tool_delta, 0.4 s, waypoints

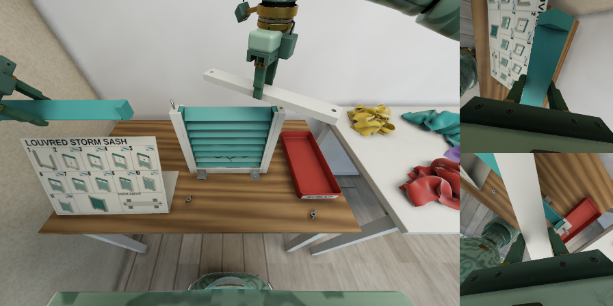R 83 189 366, 0 100 1, 57 0 82, 45. L -422 203 293, 0 91 42, 0 -42 91, 42. Base. Head 0 50. Camera 1321, 0 77 64, 100 0 0

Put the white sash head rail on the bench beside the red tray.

R416517508501500560490 L500500500500500500490 B500500500 E501500
